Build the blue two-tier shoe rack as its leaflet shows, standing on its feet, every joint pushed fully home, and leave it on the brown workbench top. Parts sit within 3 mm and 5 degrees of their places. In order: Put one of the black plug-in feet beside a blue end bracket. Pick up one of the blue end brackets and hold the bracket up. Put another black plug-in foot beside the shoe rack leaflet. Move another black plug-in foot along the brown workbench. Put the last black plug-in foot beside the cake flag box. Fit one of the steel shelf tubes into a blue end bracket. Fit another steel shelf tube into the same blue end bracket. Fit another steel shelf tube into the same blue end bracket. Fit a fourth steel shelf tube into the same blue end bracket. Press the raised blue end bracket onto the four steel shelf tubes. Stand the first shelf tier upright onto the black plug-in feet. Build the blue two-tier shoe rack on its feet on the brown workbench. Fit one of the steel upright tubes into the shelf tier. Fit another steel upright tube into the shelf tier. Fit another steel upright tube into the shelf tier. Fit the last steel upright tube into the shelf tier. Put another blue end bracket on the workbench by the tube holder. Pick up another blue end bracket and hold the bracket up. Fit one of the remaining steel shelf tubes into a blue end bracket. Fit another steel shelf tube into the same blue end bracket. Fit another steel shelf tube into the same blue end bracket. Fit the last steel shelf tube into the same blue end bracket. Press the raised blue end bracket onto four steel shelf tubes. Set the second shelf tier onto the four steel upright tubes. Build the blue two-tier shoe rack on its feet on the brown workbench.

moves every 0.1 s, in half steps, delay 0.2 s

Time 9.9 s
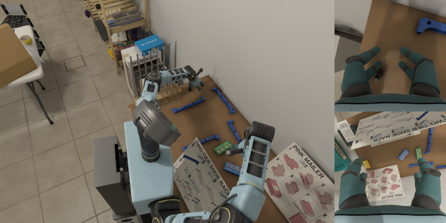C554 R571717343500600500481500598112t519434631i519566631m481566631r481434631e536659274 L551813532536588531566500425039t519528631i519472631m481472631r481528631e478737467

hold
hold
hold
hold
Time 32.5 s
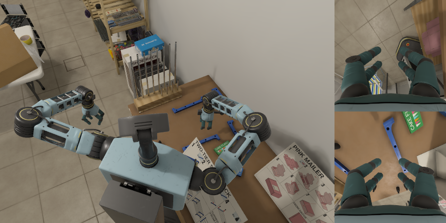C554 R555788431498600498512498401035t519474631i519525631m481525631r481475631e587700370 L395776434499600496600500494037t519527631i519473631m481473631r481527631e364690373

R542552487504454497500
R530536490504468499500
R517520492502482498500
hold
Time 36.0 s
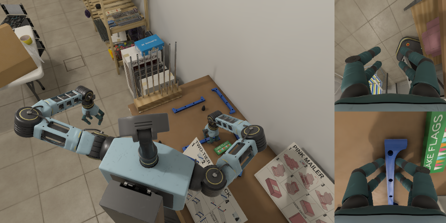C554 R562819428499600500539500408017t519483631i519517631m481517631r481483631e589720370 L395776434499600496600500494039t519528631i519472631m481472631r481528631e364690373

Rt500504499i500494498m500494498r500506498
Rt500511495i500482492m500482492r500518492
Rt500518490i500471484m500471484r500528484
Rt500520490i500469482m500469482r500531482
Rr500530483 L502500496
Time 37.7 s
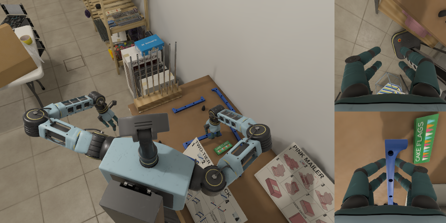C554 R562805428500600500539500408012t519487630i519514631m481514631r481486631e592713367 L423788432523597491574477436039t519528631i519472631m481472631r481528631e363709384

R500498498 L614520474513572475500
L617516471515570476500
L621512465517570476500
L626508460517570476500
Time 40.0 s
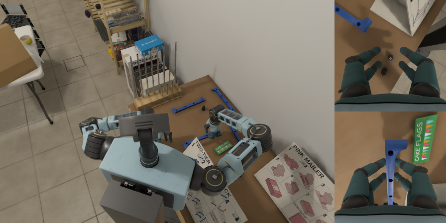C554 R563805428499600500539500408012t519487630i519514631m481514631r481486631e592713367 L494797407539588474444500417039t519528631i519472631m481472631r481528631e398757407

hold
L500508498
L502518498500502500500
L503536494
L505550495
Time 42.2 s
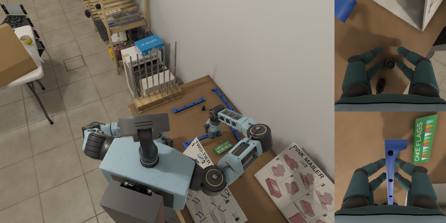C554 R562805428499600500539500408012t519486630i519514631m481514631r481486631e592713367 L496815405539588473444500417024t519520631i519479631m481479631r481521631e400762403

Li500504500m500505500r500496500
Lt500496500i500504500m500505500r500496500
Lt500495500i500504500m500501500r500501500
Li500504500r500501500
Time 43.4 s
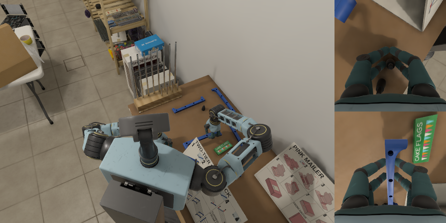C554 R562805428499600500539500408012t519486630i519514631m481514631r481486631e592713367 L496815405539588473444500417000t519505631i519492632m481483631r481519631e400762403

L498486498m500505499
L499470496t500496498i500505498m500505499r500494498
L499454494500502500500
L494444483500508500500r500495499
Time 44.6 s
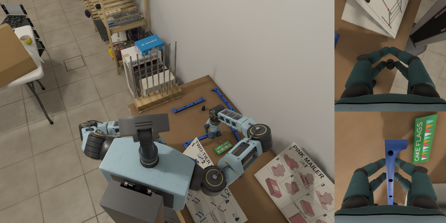C554 R562805428499600500539500408012t519486630i519514631m481514631r481486631e592713367 L490803390531589466426500433000t519505631i519492631m481484631r481517631e397759404

Lt500498499
hold
hold
L498506498
L500514498
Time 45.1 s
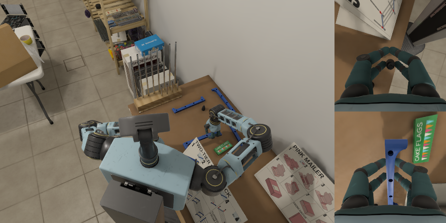C554 R562805428499600500539500408012t519486630i519514631m481514631r481486631e592713367 L489804389531588464425499434000t519505631i519492631m481484631r481517631e396759404

L500528498
L500538498
L500544498
L500546498
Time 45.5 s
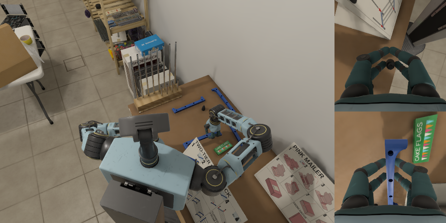C554 R562805428499600500539500408012t519486630i519514631m481514631r481486631e592713367 L489807389530588464425499434000t519505631i519492631m481484631r481517631e397760404

L498538498
Rt500517493i500469481m500469481 L498530498
L498518498
L498512498
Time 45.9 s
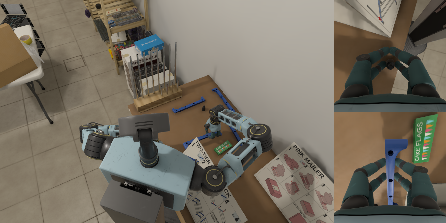C554 R563805428499600500539500408012t519486630i519514631m481514631r481486631e592713367 L490814389531588464424499434000t519505631i519492631m481484631r481517631e397761402

hold
hold
Lt500498499i500503499
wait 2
Lt500501499i500501499m500503499r500496499
Lt500510501i500492500m500497500r500502500
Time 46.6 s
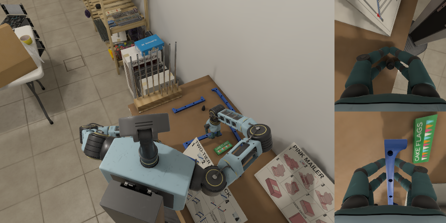C554 R563805428499600500539500408012t519486631i519514631m481514631r481486631e592713367 L489815389531588464425499434000t519505631i519492631m481484631r481517631e397762402

Lt500520501i500482501m500491500r500509500
Lt500522500i500480500m500489500r500511500
Li500486500m500491500
Lt500506500
hold
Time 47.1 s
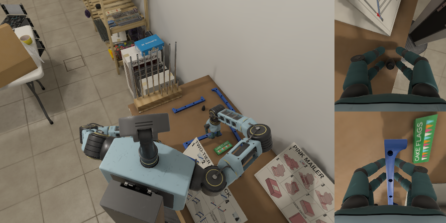C554 R562805428499600500539500408012t519486631i519514631m481514631r481486631e592713367 L489816389531588464425499434037t519527631i519474631m481474631r481526631e397762402

hold
L500494500t500499500i500501500
L498486500i500501500
L498468502
L496450503
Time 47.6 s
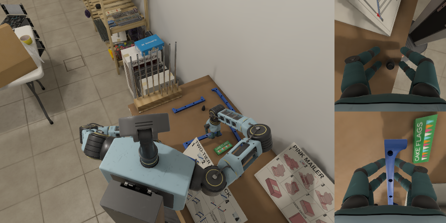C554 R563805428499600500539500408012t519486631i519514631m481514631r481486631e592713367 L489815389531588464425500434040t519528631i519472631m481472631r481528631e397761402

L492434513500498500500
L490426529500492500500
L487428555500484502500
L487440585500476500500
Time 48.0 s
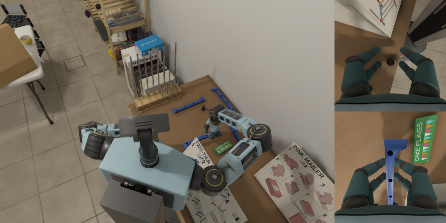C554 R563805428499600500539500408012t519486631i519514631m481514631r481486631e592713367 L489806391531588465426500433040t519528631i519472631m481472631r481528631e395758404

L486458609500472500500
L489474620500470498500
L490486610500472498500
L493494588502478500500
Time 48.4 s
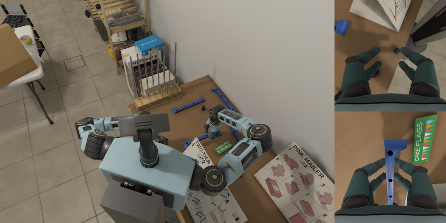C554 R562805428499600500539500408012t519486631i519514631m481514631r481486631e592713367 L487798404535588469434499425040t519528631i519472631m481472631r481528631e393753407

L495496558502486500500
L498498528502492500500
hold
L500500502
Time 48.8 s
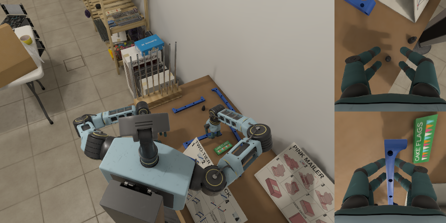C554 R562805428499600500539500408012t519486631i519514631m481514631r481486631e592713367 L486797418539588473443500418040t519528631i519472631m481472631r481528631e393752408

hold
hold
L501508496
L502518496
L505534495
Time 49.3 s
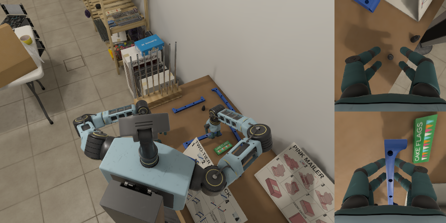C554 R562805428499600500539500408012t519486631i519514631m481514631r481486631e592713367 L486797419539588474444500417040t519528631i519472631m481472631r481528631e393752408

L507550493
L507562491e512528485
L507566491
L507560493
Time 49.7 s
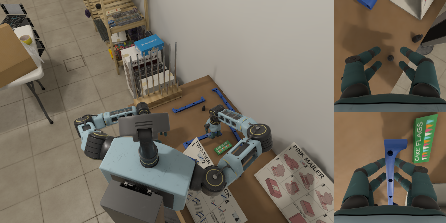C554 R562805428499600500539500408012t519486631i519514631m481514631r481486631e592713367 L487804418539588474444500417040t519528631i519472631m481472631r481528631e394754407

L505550495
L505536495
L502526496
hold
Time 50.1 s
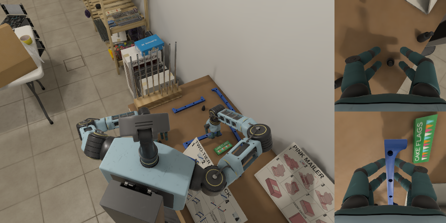C554 R562805428499600500539500408012t519486631i519514631m481514631r481486631e592713367 L488813418539588474444500417040t519528631i519472631m481472631r481528631e396758405

hold
hold
hold
Rt500516493i500473485m500472484r500526486 Lt500494500i500505500m500505500r500495500
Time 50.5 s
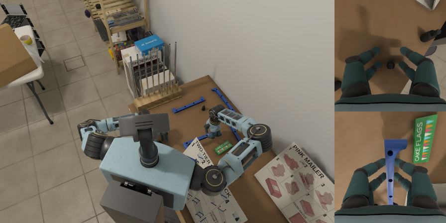C554 R562805428499600500539500408012t519486631i519514631m481514631r481486631e592713367 L488815418539588474444500417040t519528631i519472631m481472631r481528631e396758405

Rt500512495i500478488m500477488r500521489
Rt500509497i500481491m500481491r500518492 L501500496t500494500i500505500m500505500r500495500
Rt500507498i500484493m500484493r500515494 Lt500494500i500505500m500505500r500495500
Rt500506498i500486494m500486494r500513495 Lt500494500i500505500m500505500r500495500
Rt500506498i500488495m500488495r500512495 Lt500494500i500505500m500505500r500495500
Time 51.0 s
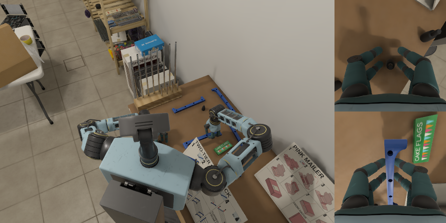C554 R562805428499600500539500408013t519485631i519514631m481514631r481485631e592713367 L488815417539588474444500417028t519522631i519477631m481477631r481523631e396758405

Rt500506498i500490495m500489495r500511495 Lt500494500i500505500m500505500r500495500
Rt500505498i500491496m500490496r500511496 Lt500494500i500505500m500505500r500495500
Rm500491496r500510496 Lt500494500i500505500m500505500r500495500
Ri500491497 Lt500494500i500505500m500499500r500499500
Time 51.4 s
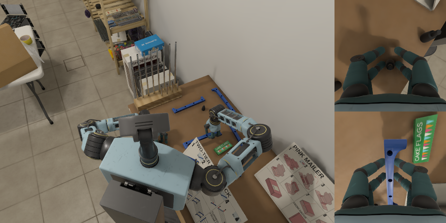C554 R562805428499600500539500408013t519485631i519514630m481514631r481485631e592713367 L489815417539588474444500417015t519514631i519483631m481482631r481518631e396759405

Lt500494500i500505500m500499500r500500499
Ri500492497m500491497r500509497 Lt500495500i500505500
Li500505500
Li500505500
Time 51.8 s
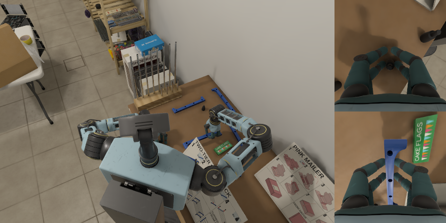C554 R562805428499600500539500408014t519485631i519514631m481514631r481485631e592713367 L489815417539588474444500417002t519506631i519489631m481482631r481517631e396759405

R498496500m500491497 L498498498i500505500r500500501
R495486507t500504499 L498490498t500497498i500504498m500505498r500497499
R490474519 L498478500t500495498i500505497m500506498r500495499
R479456542500498500500 L496460501t500495498
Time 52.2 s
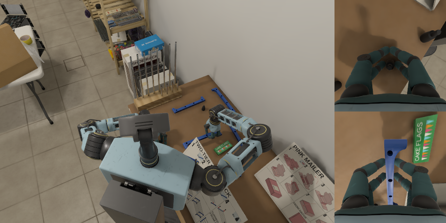C554 R562804428499600500539500408014t519485631i519514631m481514631r481485631e592713367 L488815417539588474444500417000t519505632i519492632m481482631r481518631e396758405

R466442564 L491444507m500505499
R455434583 L479438522500496498500
R452436589 L460442541500492498500
R458448575500500498500 L439460567500484498500
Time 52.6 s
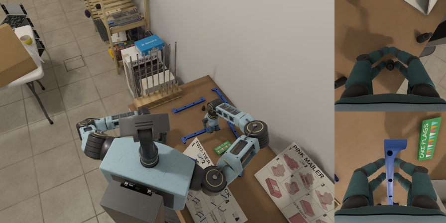C554 R558796437499600500539500408014t519484631i519514631m481514631r481485631e587711373 L487807419539588474445500417000t519504631i519491631m481484631r481517631e394756406

R467462556 L423478585500476500500
R480476532500500500500 L418494592500470500500i500505498
L420502591500468500500
L436506573500474502500t500497498i500504498
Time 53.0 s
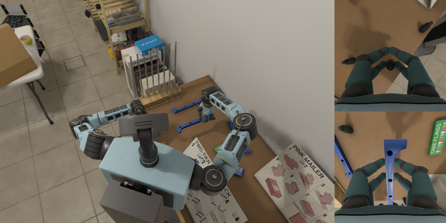C554 R552789448500600499540499408014t519484631i519514631m481514631r481485631e578711380 L476803431543588479455501411000t519504631i519491631m481484631r481517631e387750405

L455506553500480502500
R500500498 L476504531500488502500
hold
Lt500498499
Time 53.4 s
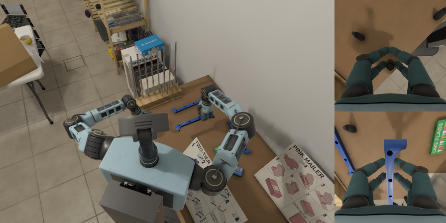C554 R552789449500600499539499408014t519484631i519514631m481514631r481485631e577711380 L468804442544588484466500406000t519504631i519491631m481484631r481517631e383747404

hold
L501498496
hold
L501502496
L500508498
L500520498502500502500
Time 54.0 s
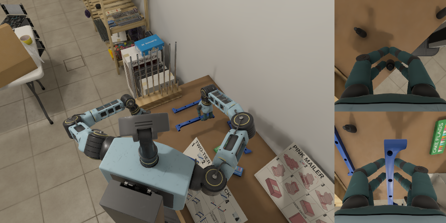C554 R552789449500600499540500408014t519484631i519514631m481514631r481485631e577711380 L467804442544588484467500406000t519504631i519491631m481484631r481517631e383747404

L502532496i500503498
Ri500493498m500492497 L502540496
L502544498504498502500
L502540498
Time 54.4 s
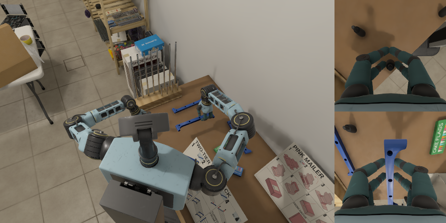C554 R552789449500600499539500408014t519484631i519514631m481514631r481485631e577711380 L467807442544589485467500406000t519504631i519491630m481484631r481517631e384749403

L502532496501500504500
L502524496
L500514498
hold
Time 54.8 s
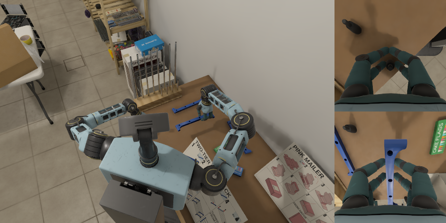C554 R552789449500600499539500408014t519484631i519515631m481514631r481485631e577711380 L468814442542589486468500405000t519504631i519491630m481484631r481517631e386751403

L500502498
hold
hold
Lt500498499
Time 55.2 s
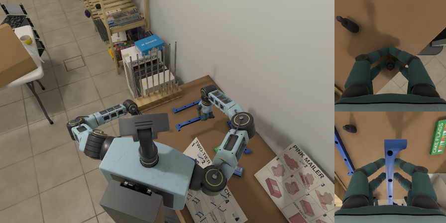C554 R552789449500600499539500408014t519484631i519515631m481514631r481485631e577711380 L468815442542590486467500405000t519504630i519491630m481484631r481517631e386751403

hold
hold
L502500498
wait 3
L500498498
L500496498
L500498498
hold
L500500498
hold
hold
Lt500501500i500501500m500503499r500497499
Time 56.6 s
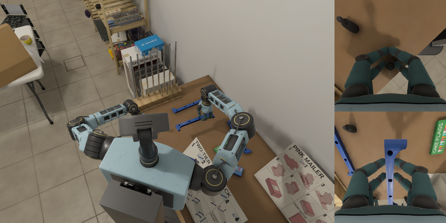C554 R552789449500600499539500408014t519484631i519515631m481514631r481485631e577711380 L468815442542590486467500405000t519504630i519491630m481484631r481517631e386751403

Lt500511501i500492501m500497500r500502500
Lt500520501i500482501m500491500r500509500
Lt500523500i500481501m500489500r500510500
Lt500515500
hold
Lr500502500
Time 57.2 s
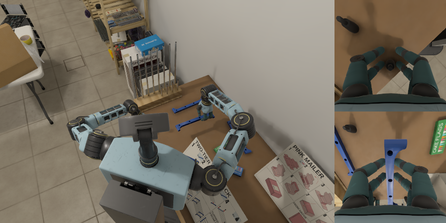C554 R552789449500600499539500408014t519484631i519515631m481514631r481485631e577711380 L468815442542590486467500405034t519525631i519475632m481475631r481525631e386751403

hold
L500494498
L498484498t500499500i500501500
L496468499
L494448501
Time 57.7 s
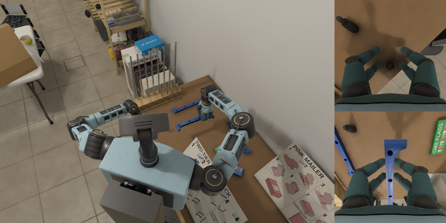C554 R552789449500600499539500408014t519484631i519515631m481514631r481485631e577711380 L468815442542590486467500405042t519529631i519471632m481472631r481528631e386751403

L501434506499496496500
L514426514497494492500
Rt500505498m500493497r500510496 L541432527494488483500
L569444545491480473500
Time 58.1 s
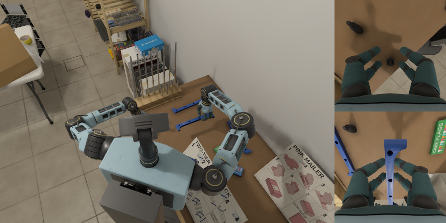C554 R552789449500600499539500408014t519484631i519515631m481514631r481485631e577711380 L468806443544589486469500405040t519528631i519472632m481472631r481528631e384748404

L592462556490472465500
L601476561491468461500
L594486554494470465500
L573492542498476471500
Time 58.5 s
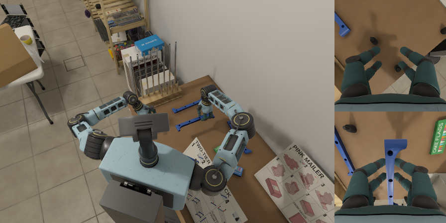C554 R552789449500600499539500408014t519485631i519515631m481515631r481485631e577711380 L481798452559580488481499402040t519528631i519472632m481472631r481528631e391751407

L549496526501482480500
hold
L512498504
hold
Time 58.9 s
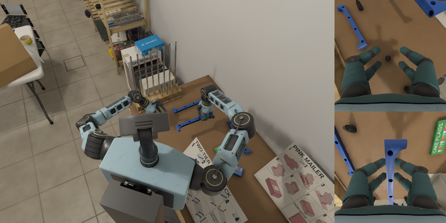C554 R552789449500600499540500408014t519485631i519515631m481515631r481485631e577711380 L491797457570572494492499400040t519528631i519472632m481472631r481528631e396755408

hold
L500500498
hold
L502508498
L504518497
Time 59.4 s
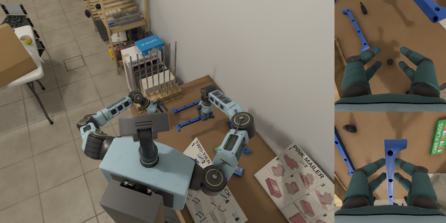C554 R552789449500600499539500408014t519485631i519515631m481515631r481485631e577711380 L491797458571571495493500400040t519528631i519472632m481472631r481528631e397755408

L508532497
L510546497
L514556498
L514562498
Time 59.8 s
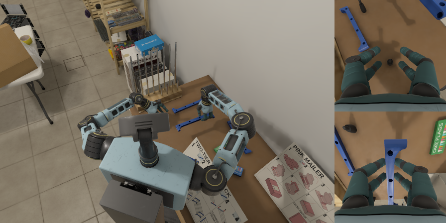C554 R552789449500600499539500408014t519485631i519515631m481515631r481485631e577711380 L493803458571571495493500400040t519528631i519472632m481472631r481528631e398757408

L514556498
L512548498
L508536497
L506524497
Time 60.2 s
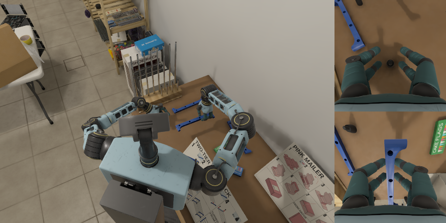C554 R552789449500600499539500408014t519485631i519515631m481515631r481485631e577711380 L495812458571571495493500400040t519528631i519472632m481472631r481528631e402760407

hold
hold
hold
hold
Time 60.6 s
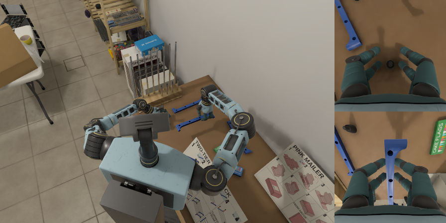C554 R552789449500600499539500408014t519485631i519515631m481515631r481485631e577711380 L496814458571571495493500400040t519528631i519472632m481472631r481528631e404761407

Lt500494500i500506500m500505500r500495500
hold
Lt500494500i500506500m500505500r500495500
Lt500494500i500506500m500505500r500495500
Lt500494500i500506500m500505500r500495500
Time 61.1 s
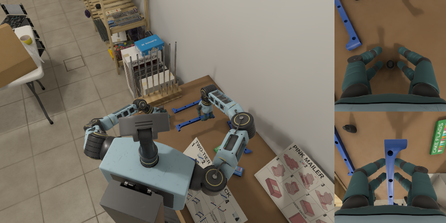C554 R552789449500600499539500408014t519485631i519515631m481515631r481485631e577711380 L496814458571571495493500400029t519522631i519477632m481476631r481523631e404761407

Lt500494500i500506500m500505500r500495500
Lt500494500i500506500m500505500r500495500
Lt500494500i500506500m500505500r500495500
Lt500494500i500506500m500505500r500495500
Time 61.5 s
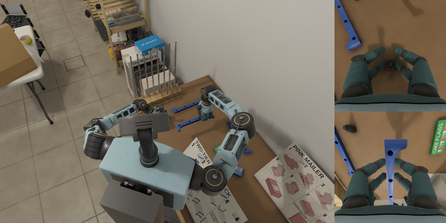C554 R552789449500600499539500408014t519485631i519515631m481515631r481485631e577711380 L496814458571571495493500400015t519515631i519484632m481482631r481518631e404761407

Lt500494500i500506500m500500499r500500499
Lt500494500i500506500m500500499
Lt500495499i500506499r500500499
Lt500498499i500503499m500503499r500496499
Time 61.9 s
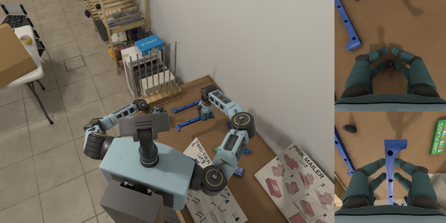C554 R552789449500600499539500408014t519485631i519515631m481515631r481485631e577711380 L496814458571571495493500400001t519507632i519491632m481482631r481518631e404761407

Lt500496498i500507497m500509498r500491498
R500496498 Lt500498499i500504498m500506499r500494499
R506486503i500491497r500508497 L498492498t500498499
R509474509 L498482498
R514458516 L498466498
